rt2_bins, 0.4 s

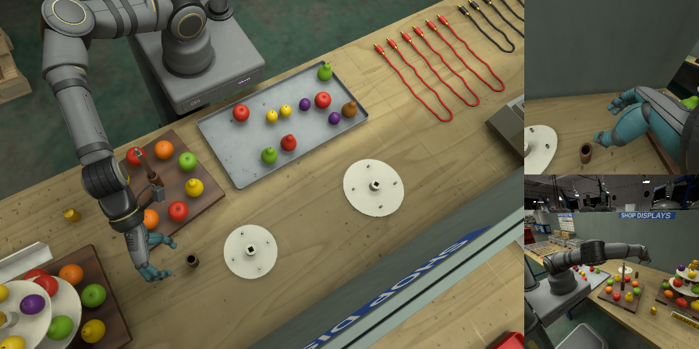R 552 -282 162, 34 44 -83, 78 -63 -1, 44, tips 12 11 105, 17 67 106, 4 68 105. Base. Camera 726 -210 909, -30 24 -92, 51 86 6

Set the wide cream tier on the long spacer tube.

0 159 201 114 129 126 117 117 128 128 128 128 128 128 128 128 128 128 128 128
